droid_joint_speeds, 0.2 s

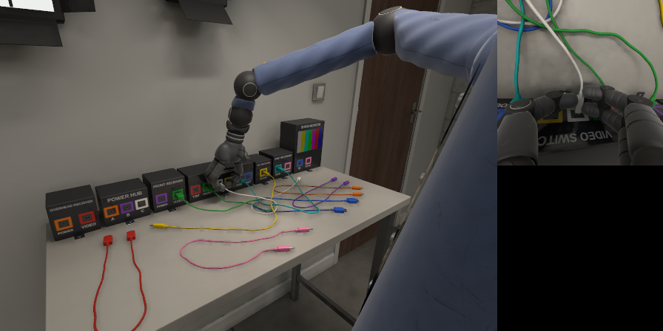R joints 109 38 -122 101 -54 9 60, 833 -178 40, 14 21 -97, -8 98 20, 4, tips 0 -14 157, 15 12 159, -15 12 160. Torso joints 659. Base. Camera 82 250 423, 77 -55 -33, -58 -81 0

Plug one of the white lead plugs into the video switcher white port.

[0.03, -0.04, -0.05, -0.04, 0.04, 0.04, 0.00, 1.00, 0.000, 0.030, -0.018, 0.000, -0.030, -0.014, 0.000, -0.030, -0.016, -0.003, 0.000, 0.000, 0.00]
